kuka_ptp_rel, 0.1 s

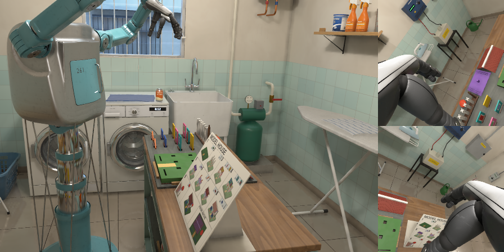R joints 125 3 -86 77 -94 93 -106, 458 50 1442, 0 0 -100, 100 0 0, 96, tips 15 -12 123, 21 106 124, 4 106 125. L joints -10 93 57 111 95 -98 24, 342 442 1429, 0 0 -100, -100 0 0, 96, tips 15 12 123, 21 -106 124, 4 -106 125. Torso joints 495. Base. Camera 953 -1277 1450, -26 93 -27, 96 28 4

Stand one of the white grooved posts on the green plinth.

R: PTP_REL {A1 0.05, A2 0.05, A3 0.03, A4 0.15, A5 0.02, A6 0.04, A7 0.10}
L: PTP_REL {A1 0.06, A2 -0.09, A3 0.05, A4 0.08, A5 -0.01, A6 -0.10, A7 0.01}
SET_base({forward 6.4, left 10.3, turn_left -3.21})
